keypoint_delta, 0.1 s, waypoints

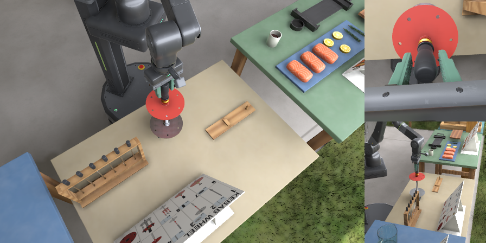R -35 678 455, 0 100 0, -79 0 -61, 41. Base. Camera 1000, 3 89 45, 100 -3 0

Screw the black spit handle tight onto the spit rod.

R500500500498499503502500498 B500500500
